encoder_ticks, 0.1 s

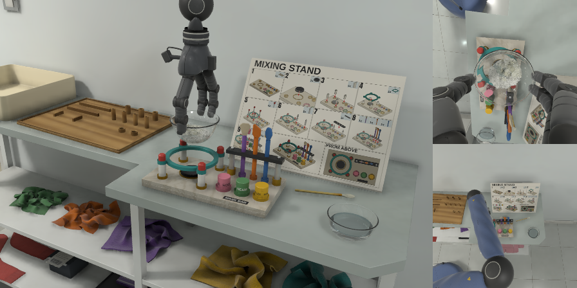R joints 112 51 -119 104 -75 10 117, 749 -379 169, 0 0 -100, 91 42 0, 112, tips 0 -71 176, 15 63 178, -15 63 178. Torso joints 742. Base. Camera 133 -1138 518, 62 68 -40, 75 -66 3
3322,2625,688,3237,1197,2158,3378,112,0,-71,176,15,63,178,-15,63,178,742,0,0,2048

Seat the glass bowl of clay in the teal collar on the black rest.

3312,2640,684,3251,1200,2146,3377,97,0,-54,177,15,49,178,-15,51,178,743,0,0,2048
